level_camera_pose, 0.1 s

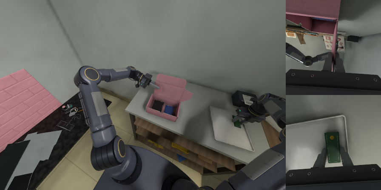R 640 601 294, 0 100 1, 92 0 -40, 35. L 106 464 491, 87 27 -41, 41 4 91, 7. Base. Camera 618, 0 75 67, 100 0 0
R660650324500600501592500460035 L527616373587527459541504591007 B500500500

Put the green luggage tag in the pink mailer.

R660646324500600501592500460030 L527616373587526459541504591005
